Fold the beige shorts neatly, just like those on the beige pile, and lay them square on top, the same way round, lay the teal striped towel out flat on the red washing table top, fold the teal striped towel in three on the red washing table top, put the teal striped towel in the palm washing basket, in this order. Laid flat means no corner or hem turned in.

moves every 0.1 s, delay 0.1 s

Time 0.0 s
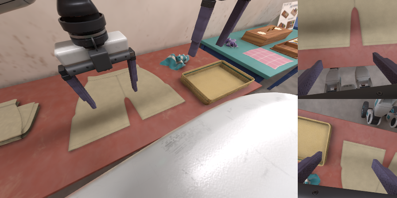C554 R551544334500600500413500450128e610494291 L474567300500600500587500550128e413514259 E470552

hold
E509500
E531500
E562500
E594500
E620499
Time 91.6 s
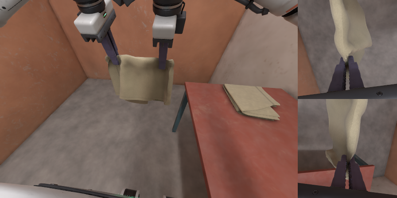C546 R515548338506594533518466592007e574508284 L469547347505594533482534408008e404517297 E508545

B569500501
B570500500
B571500500
B571500500
B571500500
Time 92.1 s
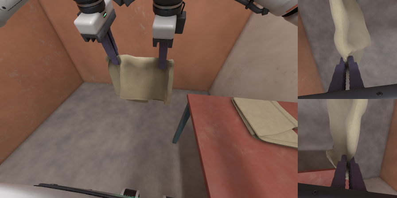C546 R515548338506594533518466592007e574508284 L469547347505594533482534408008e404517297 E508545

B570500500
B568500500
B566500500
B564500501
B561500501
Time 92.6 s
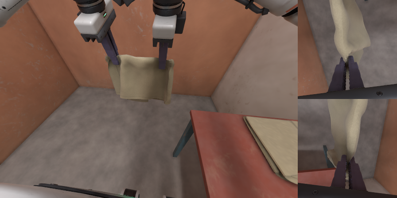C546 R515548338506594533518466592007e574508284 L469547347505594533482534408008e404516297 E508545

B558500500
B554500500
B549500500
B544500500
B540500500
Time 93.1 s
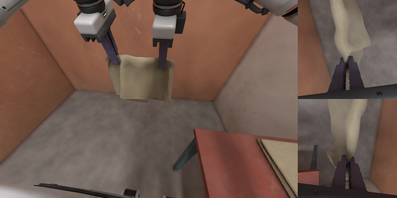C546 R515548338506594533518467592007e574508283 L469547347505594533482534408008e404516297 E508545

B535500500
B529500500
B523500500
B517500500
B510500500
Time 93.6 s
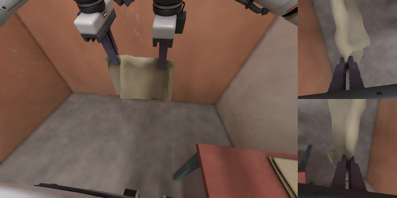C546 R515548338506594533518467592007e574508284 L469547347505594533482534408008e404516297 E508545

B504500500
B501500498
B500500492
B500500484
B500500477
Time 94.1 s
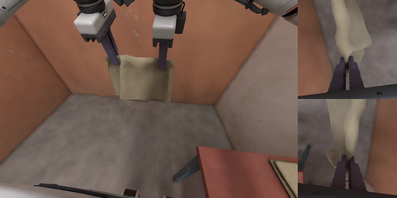C546 R515548338506594533518466592007e574508284 L469547347506594533482534408008e404517297 E508545

L501499500 B500500470
R502499499 B501500464
R502500500 B501500458
L501500500 B500500452
B500500446
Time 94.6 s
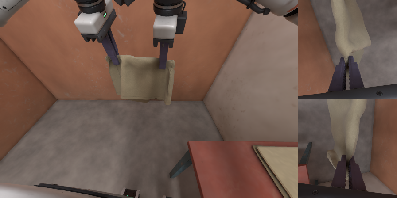C546 R515548338506594533518466592007e574508284 L470547347505594533482534408008e404516297 E508545

B500500441
B500500436
R501499499 B500500432
R501499499 L501499500 B500500429
R501499500500501500500 B500500425
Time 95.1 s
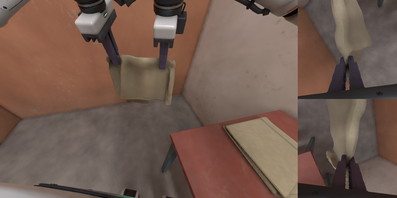C546 R515548338506594533518466592007e574508284 L470547347505594533482534407008e405516297 E508545

B500500422
B500500421
R500500499 B500500420
B500500419
B500500418
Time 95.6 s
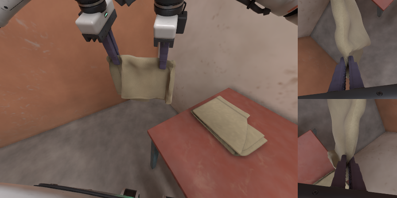C546 R515548338506594533519467592007e574508284 L470547347505594533482533407008e405516297 E508545

B500500419
B500500420
B500500422
B500500424
B500500427
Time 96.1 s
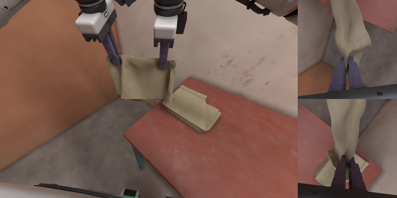C546 R515548338506594533519467592007e574508284 L470547347505594533482533407008e405516297 E508545

B500500431
B500500435
B500500439
B500500443
B500500449
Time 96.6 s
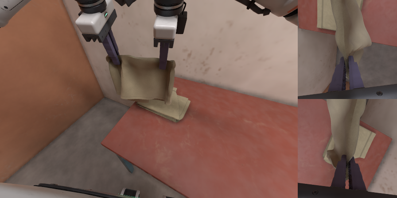C546 R515548338506594533519467592007e574508284 L470547347505594533482533407008e405516297 E508545

L499499499 B500500455
R499499500 B500500461
B500500468
R499499500500500499500 L499500500 B500500475
B500500481
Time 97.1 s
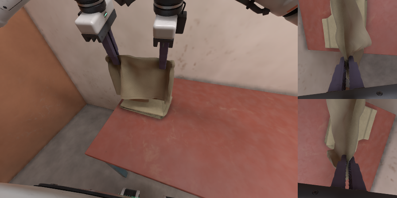C546 R515548338506594533519467592007e574508284 L470547347505594533482534407008e405516297 E508545

B500500488
R500500499 L499499500
B508500499
B520500500
B529500500
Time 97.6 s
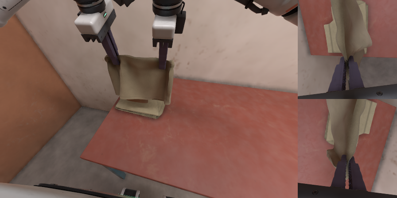C546 R515548338507594533518466592007e574508284 L469547347505594534482534408008e404517298 E508545

B526500500
B513500499
hold
hold
hold
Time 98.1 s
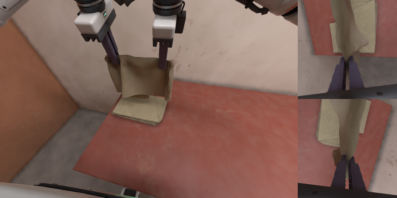C546 R515548338507594533518467592007e574508284 L469547347505594533482533407008e404516297 E508545

R500501502
L500500500
hold
hold
hold
